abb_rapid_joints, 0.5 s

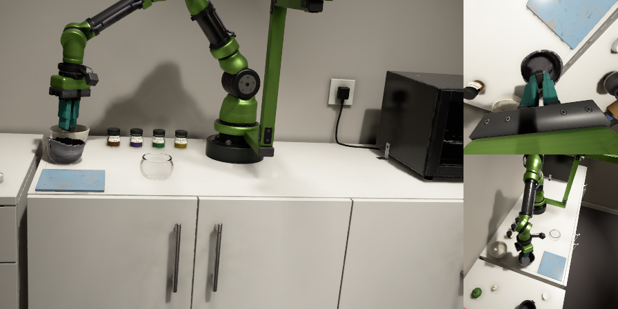R joints -14 31 -3 93 -15 61 37, 463 95 100, 7 1 -100, 68 73 6, 14. Camera 359 1645 463, -20 -94 -26, -98 19 8
MoveAbsJ [-13.6,31.1,-2.5,92.7,-14.9,61.0,37.1], vmax, fine, tool0;
g_MoveTo 13.9;

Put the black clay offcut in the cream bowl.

MoveAbsJ [-15.6,28.7,-9.5,96.9,-9.0,55.8,60.2], vmax, fine, tool0;
g_MoveTo 7.8;
